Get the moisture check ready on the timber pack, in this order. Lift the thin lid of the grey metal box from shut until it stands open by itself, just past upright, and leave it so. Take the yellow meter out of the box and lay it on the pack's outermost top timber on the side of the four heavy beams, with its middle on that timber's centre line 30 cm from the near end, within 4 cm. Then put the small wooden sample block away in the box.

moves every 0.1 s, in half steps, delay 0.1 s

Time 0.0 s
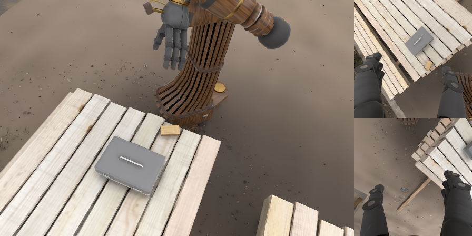C557 R396627486500600500539500408126t500425645i523574647m500574647r477574647e452598544 L503630390479588458463533587126t500576645i523426647m500426647r477426647e589622413

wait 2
L496502501502502501500
L488508503504504501500
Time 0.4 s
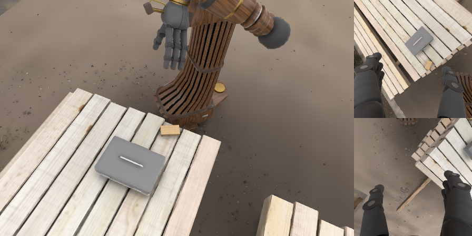C557 R396627486500600500539500408126t500425645i523574647m500574647r477574647e452598544 L503630390479588458463532587126t500576645i523426647m500426647r477426647e589622413

L483516505505506503500
R501498502 L477520509507508504500
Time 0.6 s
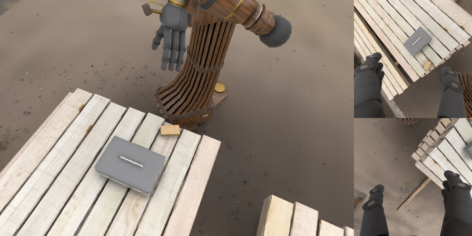C557 R396627486500600500539500408126t500425645i523574647m500574647r477574647e452599544 L501632390478589460464531588126t500576645i523426647m500426647r477426647e590620413

L467526509512510507500
L462532511514512506500
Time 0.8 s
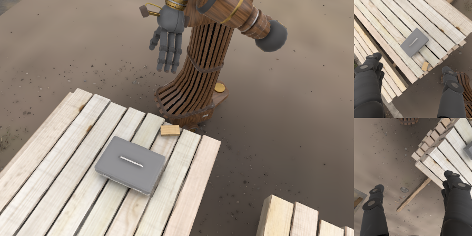C557 R396627486500600500539500408126t500425645i523574647m500574647r477574647e452599544 L498634391475590464466527590126t500576645i523426647m500426647r477426647e588624412

L457536517515514510500
L452538520518514512500e485522492
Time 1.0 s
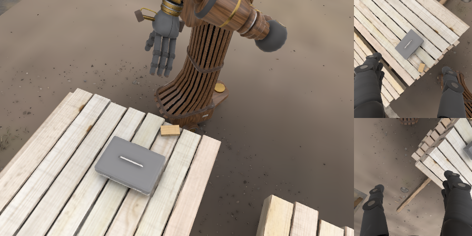C557 R396627486500600500539500408126t500425645i523574647m500574647r477574647e452599544 L492639393469591472471519594126t500576645i523426647m500426647r477426647e586627411

L446544522520516513500e491512496
L445548524523516514500e490518495
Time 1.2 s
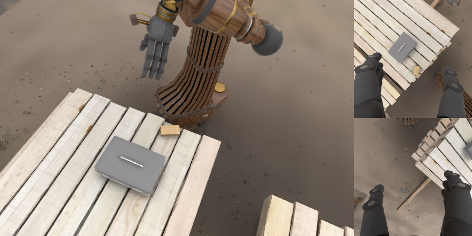C557 R396627486500600500539500408126t500425645i523574647m500574647r477574647e452599544 L488643395465591479475513596126t500576645i523426647m500426647r477426647e585627411

L441550527528514517500e488530495
L439550528529512521500e486534494
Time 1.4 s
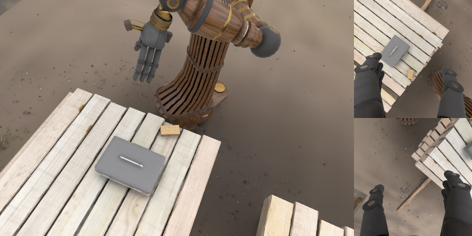C557 R396627486500600500539500408126t500425645i523574647m500574647r477574647e452599544 L482648398459591489480502598126t500576645i523426647m500426647r477426647e584629410

Re504492501 L438550530531510522500e486538494
L439550532534508524500e488540495
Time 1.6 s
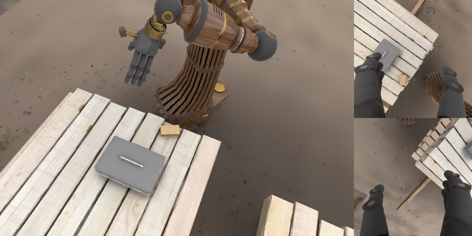C557 R396627486500600500539500408126t500425645i523574647m500574647r477574647e452599544 L475654401452588501485490598126t500576645i523426647m500426647r477426647e583633409

L440550530534506525500e491540498
L443550525535502527500e492544500
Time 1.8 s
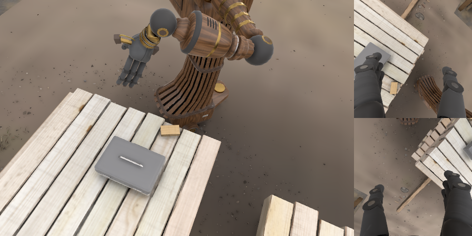C557 R396627486500600500539500408126t500425645i523574647m500574647r477574647e452598544 L468660405445582514489476596126t500576645i523426647m500426647r477426647e581637409

L445550518535496527500
L447550511537490529500
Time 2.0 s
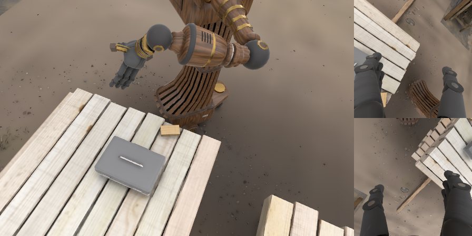C557 R396627486500600500539500408126t500425645i523574647m500574647r477574647e452599544 L461665408437573525492462592126t500576645i523426647m500426647r477426647e580642409

R502498501 L453552503537484529500
R502500499 L460552491535480527500
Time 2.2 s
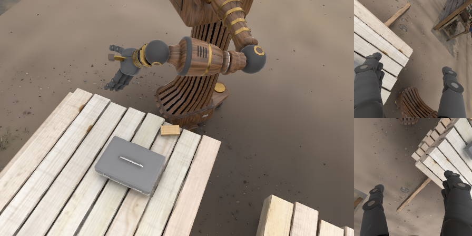C557 R396627486500600500539500408126t500425645i523574647m500574647r477574647e452599544 L455671409428562532493448585126t500576645i523426647m500426647r477426647e579648409

L465552481535474527500
L471552473534468525500
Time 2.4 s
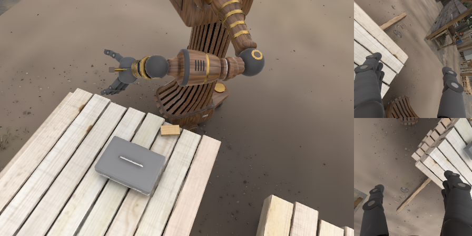C557 R396627486500600500539500408126t500425645i523574647m500574647r477574647e452599544 L451676407420550533492437577126t500576645i523426647m500426647r477426647e580652410

L479552464530464525500
L486548458528462523500
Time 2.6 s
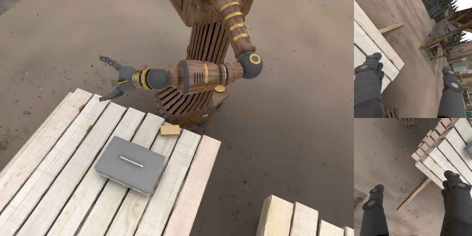C557 R396627486500600500539500408126t500425645i523574647m500574647r477574647e452599544 L448682404412538528489427567126t500576645i523426647m500426647r477426647e581658412

L491544455525458522500
L494538452524456520500
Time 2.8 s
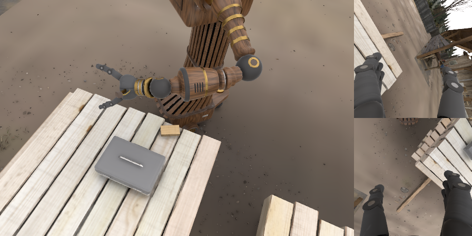C557 R396627486500600500539500408126t500425645i523574647m500574647r477574647e452598544 L447687398406528518487419557126t500576645i523426647m500426647r477426647e583663414

L501532452522456519500
L507524452520456519500
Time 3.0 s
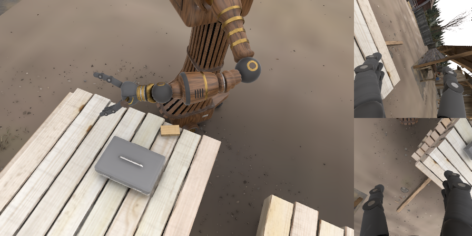C557 R396627486500600500539500408126t500425645i523574647m500574647r477574647e452598544 L446691393402520504484413547126t500576645i523426647m500426647r477426647e584668416

L511520453520456517500
L516516456519456515500
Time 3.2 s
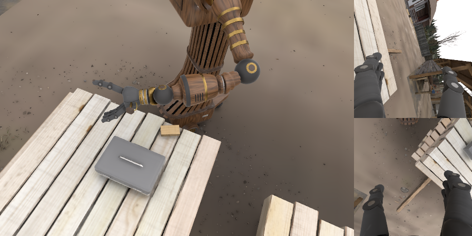C557 R396627486500600500539500408126t500425645i523574647m500574647r477574647e452597544 L447694387402513488483409537126t500576645i523426647m500426647r477426647e585672419

L520514461518456513500
L523514464518456512500
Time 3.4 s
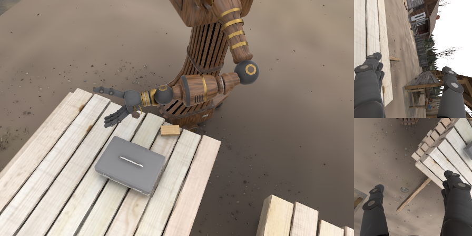C557 R396627486500600500539500408126t500425645i523574647m500574647r477574647e452597544 L449695382404510473483406528126t500576645i523426647m500426647r477426647e586676421

L528516467517458510500
L531518470519460507500
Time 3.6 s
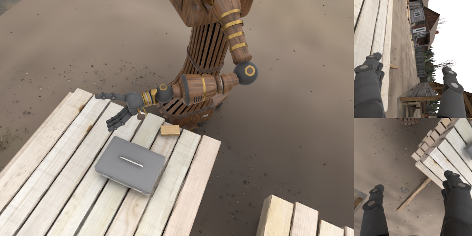C557 R396627486500600500539500408126t500425645i523574647m500574647r477574647e452597544 L453698377411508455483403516126t500576645i523426647m500426647r477426647e587681424

L535522475518462505500
L538528481520462503500
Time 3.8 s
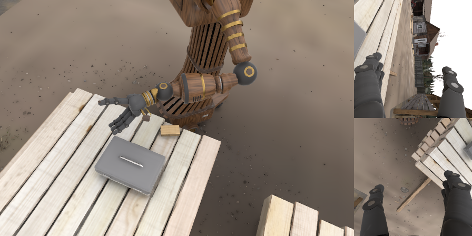C557 R396627486500600500539500408126t500425645i523574647m500574647r477574647e452597544 L456699374416510446483402509126t500576645i523426647m500426647r477426647e587682425

L539532485519464501500
L538534489518466499500
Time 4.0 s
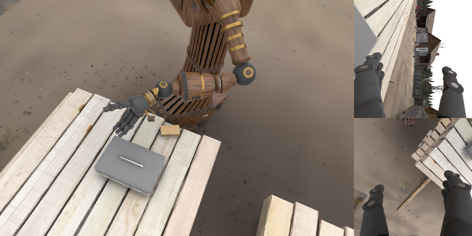C557 R396627486500600500539500408126t500425645i523574647m500574647r477574647e452597544 L460703372424513436483401499126t500576645i523426647m500426647r477426647e587684427

L540536495518468499500
L539536499518472497500
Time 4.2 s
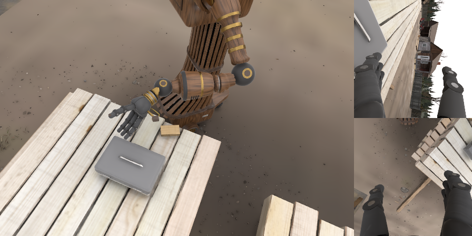C557 R396627486500600500539500408126t500425645i523574647m500574647r477574647e452597544 L465707371433518428483402490126t500576645i523426647m500426647r477426647e587687429

L540536503517474495500
L537534506517476495500
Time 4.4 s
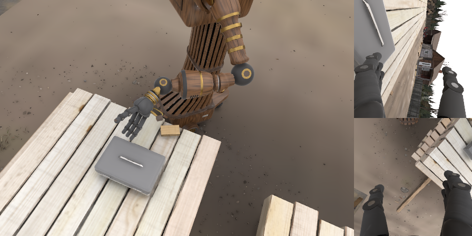C557 R396627486500600500539500408126t500425645i523574647m500574647r477574647e452597544 L469711371441524423483403482126t500576645i523426647m500426647r477426647e588689431

L536534508515478494500
L532530510513480494500
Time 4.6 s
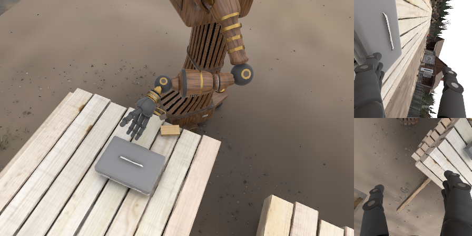C557 R396627486500600500539500408126t500425645i523574647m500574647r477574647e452597544 L473715371448530420483405475126t500576645i523426647m500426647r477426647e588691433

L530526510513482494500
L526524511513484494500
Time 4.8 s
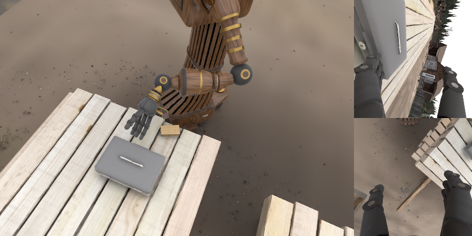C557 R396627486500600500539500408126t500425645i523574647m500574647r477574647e452597544 L477719373455535418483406469126t500576645i523426647m500426647r477426647e588693434

L524522510511486495500
L524516512509490495500
